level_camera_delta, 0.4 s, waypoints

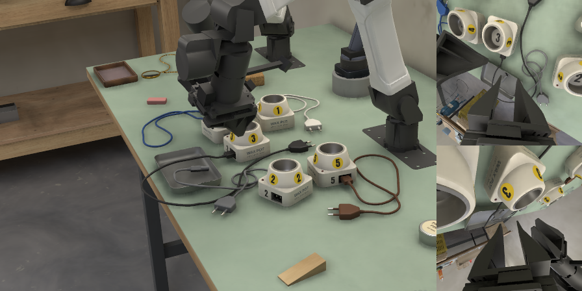R -40 591 1304, -7 63 -78, 88 -33 -34, 30. L -5 569 1228, -23 93 30, 45 37 -81, 30. Camera 1470, -3 44 90, 100 7 0

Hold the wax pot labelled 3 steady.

R526492512499467533500 L480551528502505493500
